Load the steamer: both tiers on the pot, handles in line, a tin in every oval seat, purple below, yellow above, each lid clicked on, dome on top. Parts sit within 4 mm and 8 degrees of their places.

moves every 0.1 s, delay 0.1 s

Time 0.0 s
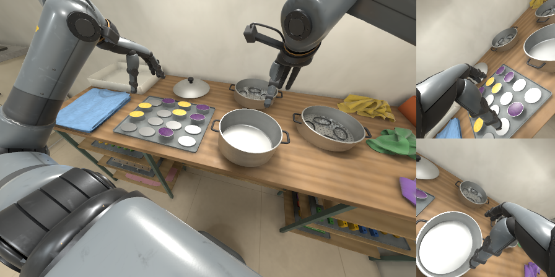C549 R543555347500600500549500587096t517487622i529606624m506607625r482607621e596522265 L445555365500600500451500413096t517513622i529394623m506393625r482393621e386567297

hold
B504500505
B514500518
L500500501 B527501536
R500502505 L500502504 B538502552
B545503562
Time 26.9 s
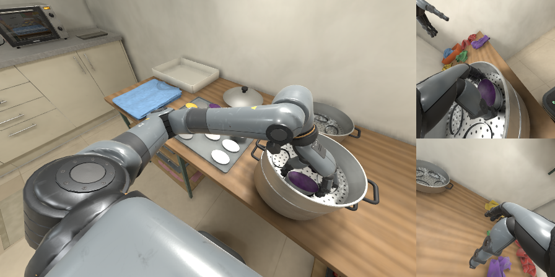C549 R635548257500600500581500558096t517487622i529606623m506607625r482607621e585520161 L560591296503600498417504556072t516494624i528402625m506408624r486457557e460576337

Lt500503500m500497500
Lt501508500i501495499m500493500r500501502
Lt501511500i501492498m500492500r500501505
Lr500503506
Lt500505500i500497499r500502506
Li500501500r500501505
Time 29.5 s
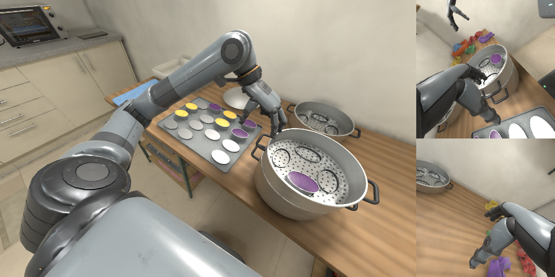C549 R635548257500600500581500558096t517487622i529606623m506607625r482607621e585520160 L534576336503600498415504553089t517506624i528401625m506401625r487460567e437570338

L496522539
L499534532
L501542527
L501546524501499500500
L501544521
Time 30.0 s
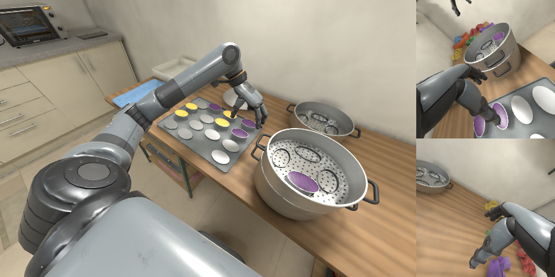C549 R635548257500600500581500558096t517487622i529606623m506607625r482607621e585520160 L532590356502600498415503552089t517506624i528401625m506401625r487460567e437573336

L501534515
L501523510
L500511505
hold
L500500500
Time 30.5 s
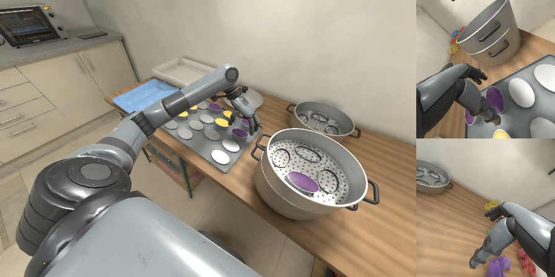C549 R635548257500600500581500558096t517487622i529606623m506607625r482607621e585520160 L532607364502600499414503551089t517506624i528401625m506401625r487460567e438579335

hold
L500501499
L500507499
L500514498e497501499
L500517498500499501500e497503498
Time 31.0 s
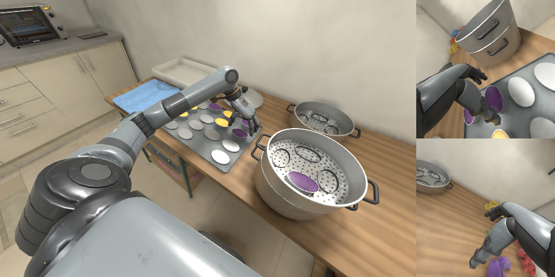C549 R635548257500600500581500558096t517487622i529606623m506607625r482607621e585520161 L532610363502600499414502551089t517506624i528401625m506401625r487460567e438579334

L500517499
L500516499500500500500
L500514500
L500508500
hold
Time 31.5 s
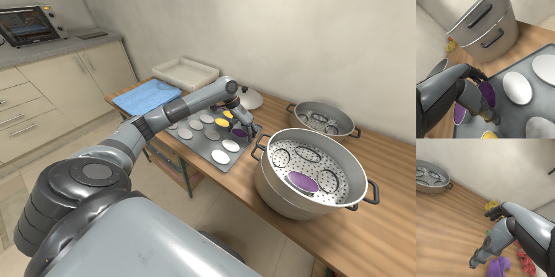C549 R635548257500600500581500558096t517487622i529606623m506607625r482607621e585520160 L532617363502600499414502551089t517506624i528401625m506401625r487460567e437582333

hold
Lt500496500i500504500m500505500
L500500500t500490500i499510500m500511500
Lt500490500i499510500m500512500
Lt500491499i499510499m500512500
Lt500502500i500498500m500501500
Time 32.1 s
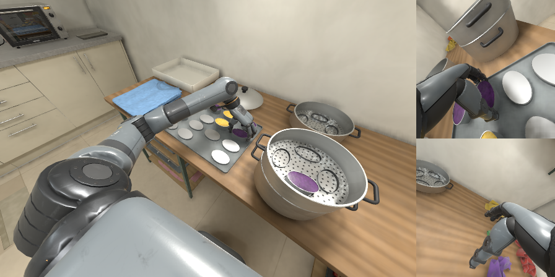C549 R635548257500600500581500558096t517487622i529606623m506607625r482607621e585520160 L532617363502600499414502551071t517498624i527410625m506410625r487460567e438582333

Lt500497501i500499500m500502500r500500499
Lt500490501i500500501m500503499r500500497
Lt500486500i500505500m500505499
Lt500488500r500500497
Lt500489500i500506500m500508499r500500497
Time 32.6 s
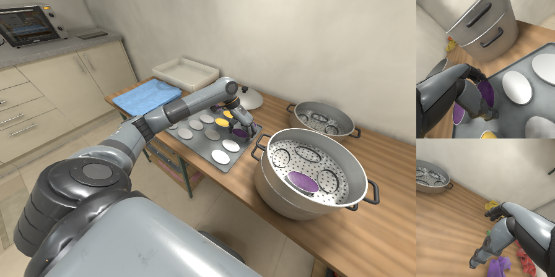C549 R635548257500600500581500558096t517487622i529606623m506607625r482607621e585520160 L532617363502600499414502551069t517496624i527410625m506410624r487460564e438582333

Lt500488500i500506500m500510499r500500497
Lr500500497
Lt501488500r500500497
L500494500
L500484499m500508499r500499498
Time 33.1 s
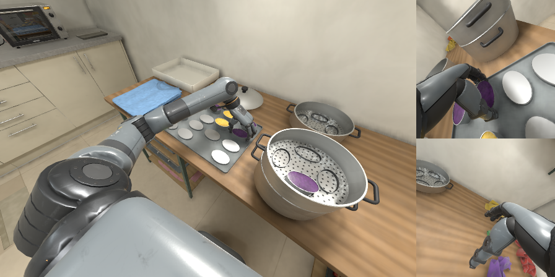C549 R635548257500600500581500558096t517487622i529606623m506607625r482607621e585520160 L532617363502600499414502551069t517497624i527411625m506411624r487460559e438581333

L504472497500498500500
L510461493500494500500
L517455489500490500500r500499499
L522455485500487500500
L526457482500485500500
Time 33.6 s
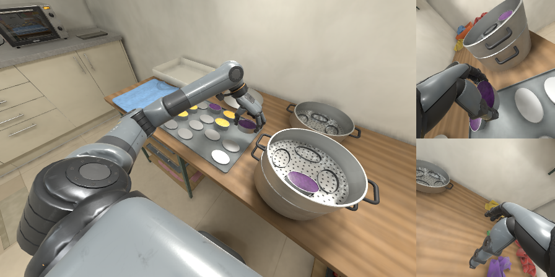C549 R635548257500600500581500558096t517487622i529606623m506607625r482607621e585520160 L539596359502600499408502538069t517497624i527411625m506411624r487458558e440576336

L528457482500484500500r500499499
L528458481500484500500
L528461480500483499500
L528469478500482499500
L528479475500482499500
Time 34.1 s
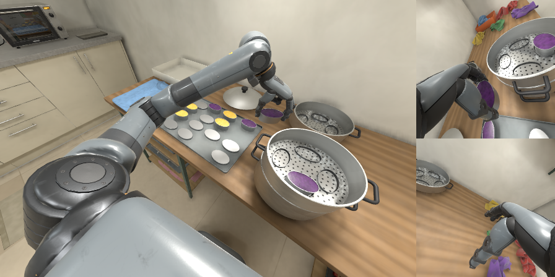C549 R635548257500600500581500558096t517487622i529606623m506607625r482607621e585520160 L554575348502600500400502507069t517497624i527411625m506411624r486457557e451568340

L526489474500482500500
L524495474500482500500
L523498473500481499500
L522500471500481499500
L520500470501482500500
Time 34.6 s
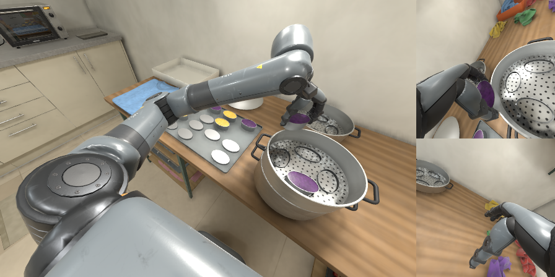C549 R635548257500600499581500558096t517487622i529606623m506607625r482607621e585520160 L568572333502600500404502473069t517497624i527411625m506411624r486457557e463565340

L519500469501482500500
L518500468500481499500
L517501467500481499500
L516501466500482500500
L515501465500482500500
